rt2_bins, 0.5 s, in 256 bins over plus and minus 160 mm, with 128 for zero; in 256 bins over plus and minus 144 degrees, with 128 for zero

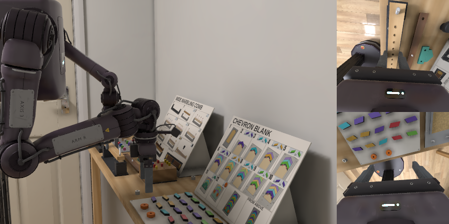R 360 -104 124, 0 0 -100, 0 -100 0, 110. L 283 512 79, 0 -1 -100, 99 17 0, 29. Base. Camera 229 -1284 531, 16 97 -17, 99 -17 -1

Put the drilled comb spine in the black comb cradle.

0 128 128 128 128 128 128 0 127 126 126 129 118 128 255 128 128 128
